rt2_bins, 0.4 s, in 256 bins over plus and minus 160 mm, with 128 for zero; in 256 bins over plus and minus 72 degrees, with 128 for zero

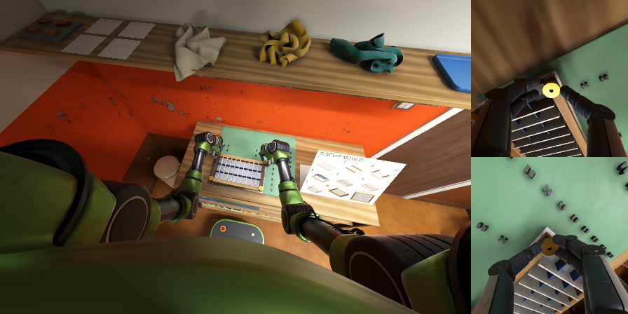R 559 -98 885, -8 -7 -99, -68 -72 11, 17, tips 0 -19 145, 12 13 146, -12 16 147. L 565 213 888, -3 1 -100, 84 -53 -3, 31, tips 0 25 146, 12 -23 147, -12 -24 147. Base. Camera 98 12 1789, 45 8 -89, 18 -98 0

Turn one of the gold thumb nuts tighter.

0 129 127 128 128 128 106 251 128 128 128 128 129 128 128 128 128 129 128 126 128 127 149 192 128 128 128 128 128 128 128 128 128 128 128 128
